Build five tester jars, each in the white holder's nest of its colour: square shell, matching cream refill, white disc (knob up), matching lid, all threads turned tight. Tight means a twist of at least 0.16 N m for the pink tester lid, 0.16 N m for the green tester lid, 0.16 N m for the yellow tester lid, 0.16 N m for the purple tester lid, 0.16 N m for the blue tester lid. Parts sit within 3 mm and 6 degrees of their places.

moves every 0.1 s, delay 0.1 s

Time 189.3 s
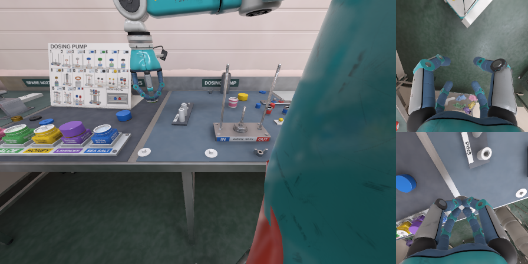C535 R458536350500600500535500406007t500490623i509500623m500510622r489500622e530476357 L418535221500600500581500441060t500536623i536500623m500464623r464500623e391470156 E446534

R442499471
R444503472
R451510474
R459516477
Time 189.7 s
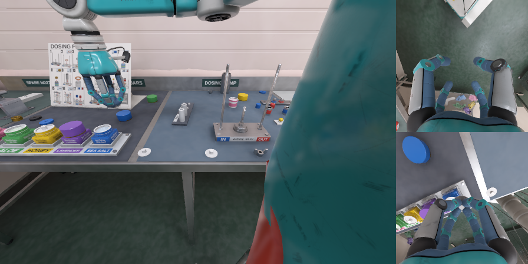C535 R434538338500600500535500406007t500490623i509500623m500510622r489500622e506479347 L418535221500600500581500441060t500536623i536500623m500464623r464500623e391470156 E446534

R477519487
R493520495
R501513500
R501505500
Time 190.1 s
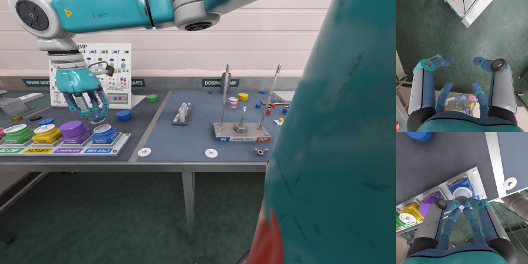C535 R428546335500600500535500406007t500490623i509500623m500510622r489500622e500483341 L418535221500600500581500441060t500536623i536500623m500464623r464500623e391470156 E446534

Rt500509495i488499493m499489494r512499493
hold
hold
R502502500
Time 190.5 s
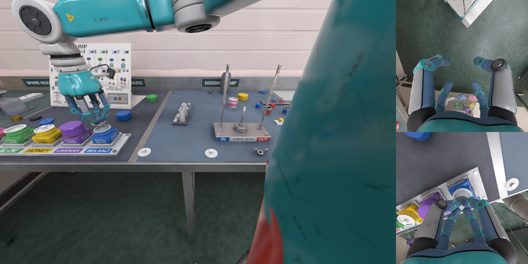C535 R428547335500600500535500406007t500490623i509500623m500510622r489500622e500483341 L418535221500600500581500441060t500536623i536500623m500464623r464500623e391470156 E446534

R502506500
R502509500
R502510500
R501509500
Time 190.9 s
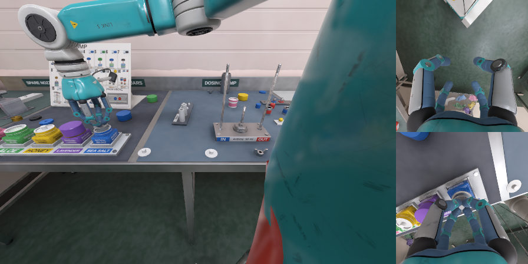C535 R429551335500600500535500406007t500490623i509500623m500510622r489500622e500486341 L418535221500600500581500441060t500536623i536500623m500464623r464500623e391470156 E446534

R501506499
R501503499
hold
hold
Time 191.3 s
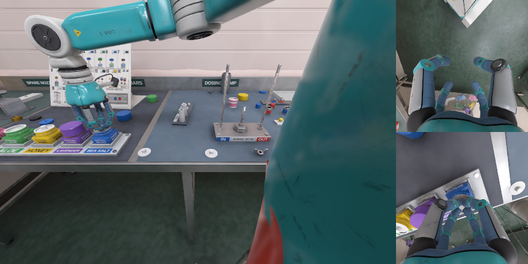C535 R429553335500600500535500406007t500490623i509500623m500510622r489500622e500487341 L418535221500600500581500441060t500536623i536500623m500464623r464500623e391470156 E446534

hold
Rt500504498i494499497m499494497r506499497
R500498500500499500500t500501500i499500500m500499500r501500500
Rt500498500i501500500m500501500r499500500
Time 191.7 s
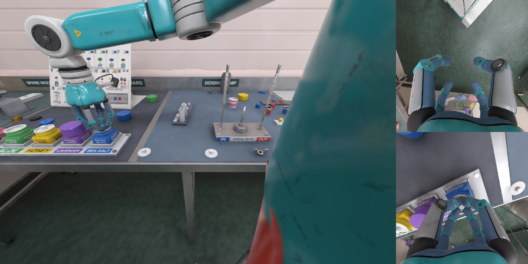C535 R429553335500600500535500406008t500489623i510500623m500511623r488500623e500487341 L418535221500600500581500441060t500536623i536500623m500464623r464500623e391470156 E446534

R501498499500499500500t500497500i503500500m500503500r497500500
R501494499500500500500t500496499i504500499m500504499r496500499
R503488501500502500500t500492500i509500500m500508500r492500500
R511481506t500485500i517500500m500516500r484500500
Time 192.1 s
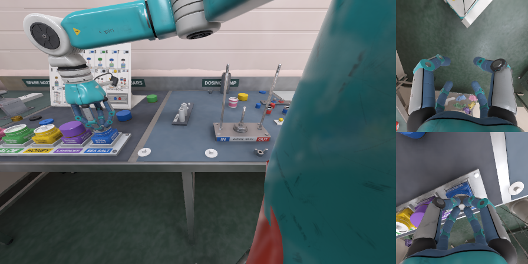C535 R429551335500600500535500406018t500484623i514500623m500515622r484500622e500486341 L418535221500600500581500441060t500536623i536500623m500464623r464500623e391470156 E446534

R523478513t500481501i520500501m500519501r481500501
R539480523t500486500r486500500
R551485530r492500500
R557489534r497500500
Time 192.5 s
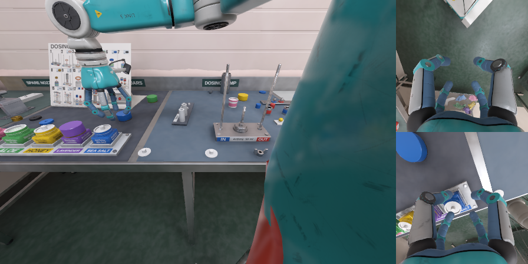C535 R444543345500600500534500406053t500466623i533500624m500533623r467500623e516481352 L418535221500600500581500441060t500536623i536500623m500464623r464500623e391470156 E446534

R557493534
R557494534
R557495534
R557495534
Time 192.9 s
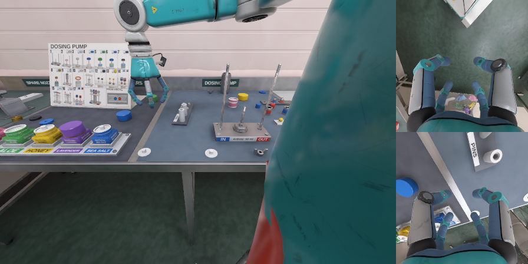C535 R468541360500600500534500406055t500466623i534500624m500534623r466500623e540476359 L418535221500600500581500441060t500536623i536500623m500464623r464500623e391470156 E446534

R557495534
R558495534
R558495534
R557496534
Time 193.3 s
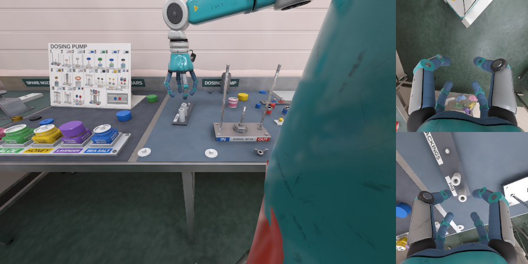C535 R492539374500600500534500406055t500466623i534500624m500534623r466500623e562470359 L418535221500600500581500441060t500536623i536500623m500464623r464500623e390470156 E446534

R557496534e538480490
R557495534
R557495534
R558495534
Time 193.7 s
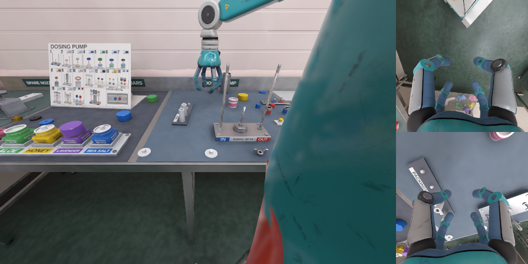C535 R517538389500600500534500406055t500466623i534500624m500534623r466500623e576462354 L418535221500600500581500441060t500536623i536500623m500464623r464500623e390470156 E446534

R557496534
R557499534
R554504531
R540513523
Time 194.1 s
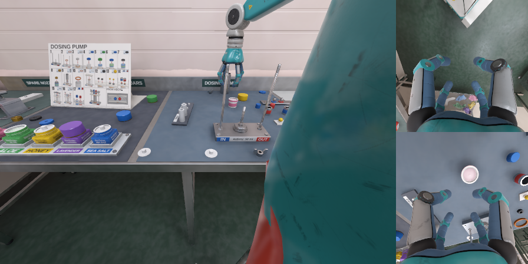C535 R541538404500600500534500406055t500466623i534500624m500534623r466500623e583459351 L418535221500600500581500441060t500536623i536500623m500464623r464500623e390470156 E446534

R524520514
R510517506
R503509501
hold
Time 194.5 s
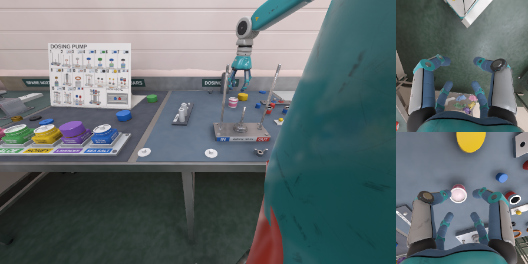C535 R547545408500600500534500406055t500466623i534500624m500534623r466500623e583462352 L418535221500600500581500441060t500536623i536500623m500464623r464500623e391470156 E446534

R500500499
hold
hold
R495507499
R491516499
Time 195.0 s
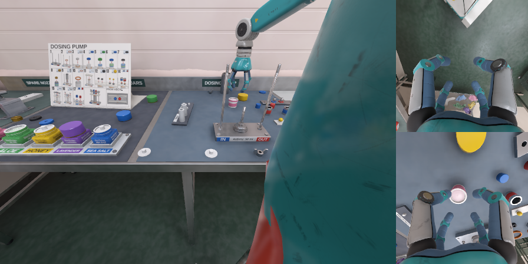C535 R547546408500600500534500406055t500466623i534500624m500534623r466500623e582463352 L418535221500600500581500441060t500536623i536500623m500464623r464500623e391470156 E446534

R492522499
R496522500
R499519499
R500514500
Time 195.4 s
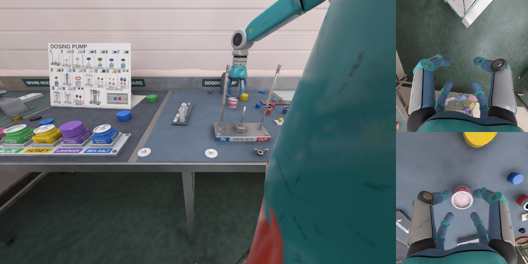C535 R544554408500600500534500406055t500466623i534500624m500534623r466500623e580468353 L418535221500600500581500441060t500536623i536500623m500464623r464500623e391470156 E446534

R501508500
hold
hold
hold
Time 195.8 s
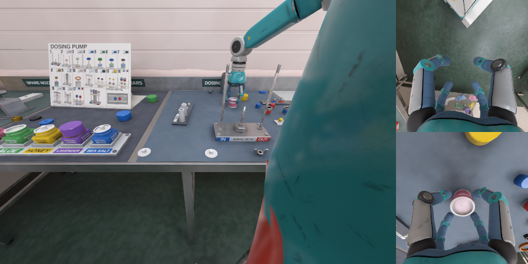C535 R544559408500600500534500406055t500466623i534500624m500534623r466500623e579471354 L418535221500600500581500441060t500536623i536500623m500464623r464500623e390470156 E446534

R501498499500499500500t500505500i494500500m500494500r505500500
R501499499500498500500
Rt500505500i494500500m500494500
R500498500500499500500t500505500i494500499m500494499r505500500
R500497500500500500500t500505500i494500499m500494499
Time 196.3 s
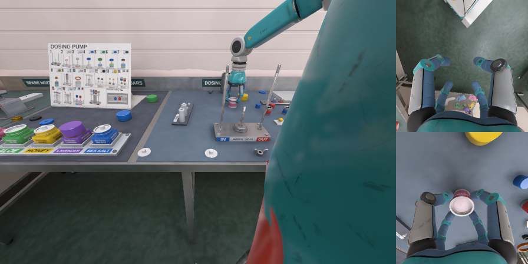C535 R544559407500600500536500407044t500471623i528500624m500529623r470500623e579471354 L418535221500600500581500441060t500536623i536500623m500464623r464500623e390470156 E446534

R500496500500502500500t500499500i499500500m500499500r502500500
R501490499t500503498i495500498m500494498r505500498
R500482498t500507497i490500496m500489496r510500496
R499470495i489500496
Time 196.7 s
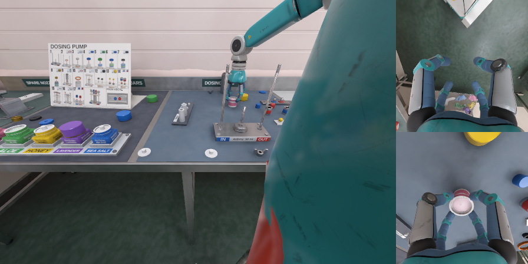C535 R544556407500600500534500406042t500472623i527500623m500527623r472500623e580468353 L418535221500600500581500441060t500536623i536500623m500464623r464500623e390470156 E446534

R497460491t500507498
R493456480
R490457468
R487460461
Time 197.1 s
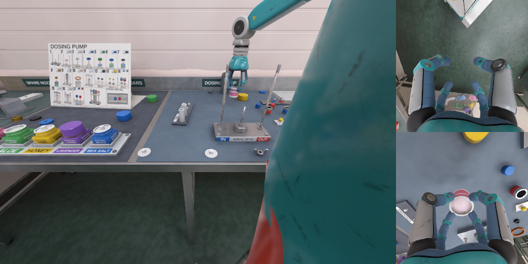C535 R542540401500600500534500406040t500473623i526500623m500526623r472500623e586456349 L418535221500600500581500441060t500536623i536500623m500464623r464500623e390470156 E446534

R486463459
R486465458
R486466459
R488470463
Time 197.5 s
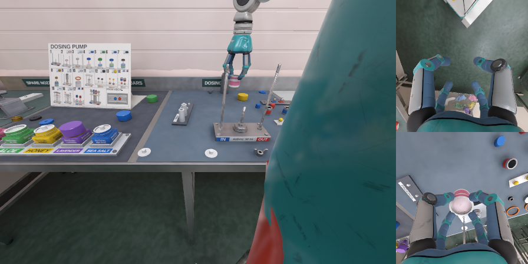C535 R536526386500600500534500406040t500473623i526500623m500526623r472500623e590448344 L418535221500600500581500441060t500536623i536500623m500464623r464500623e390470156 E446534

R490474469
R495485482
R498494494
R500499499
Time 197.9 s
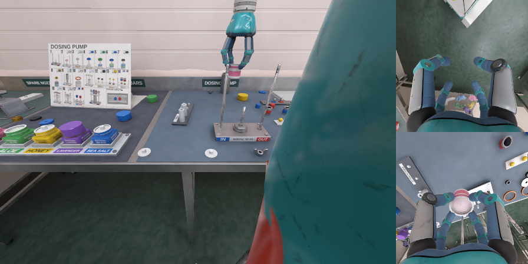C535 R532516373500600500534500406040t500473623i526500623m500526623r472500623e593442339 L418535221500600500581500441060t500536623i536500623m500464623r464500623e390470156 E446534

hold
hold
B504500504
B510500510
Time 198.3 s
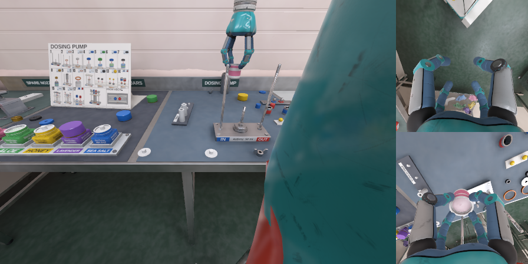C535 R532516373500600500534500406040t500473623i526500623m500526623r472500623e592442340 L418535221500600500581500441060t500536623i536500623m500464623r464500623e390470156 E446534

B518500520
R498499501 B525501529
R498499501 B532501536
B539502541
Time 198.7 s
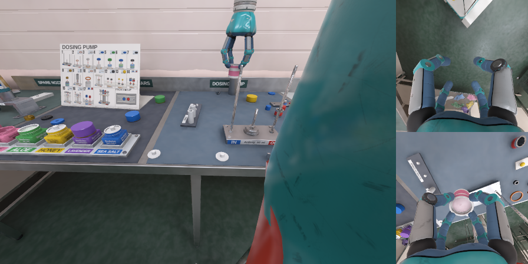C535 R532516373500600500534500406040t500473623i526500623m500526623r472500623e589442342 L418535221500600500581500442060t500536623i536500623m500464623r464500623e390470156 E446534

R499499500 L500499499 B546503546
B552504551
B557505556
B561506558
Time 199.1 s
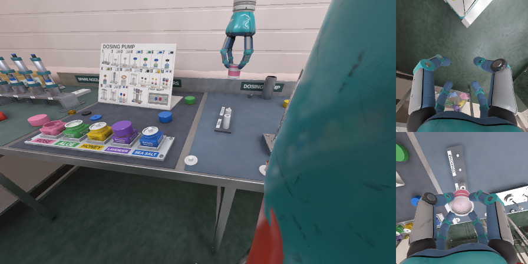C535 R532516373500600500534500406040t500473623i526500623m500526623r472500623e587442344 L418535221500600500581500442060t500536623i536500623m500464623r464500623e389470154 E446534

B564507557
B567508557
B571509556
B573510555
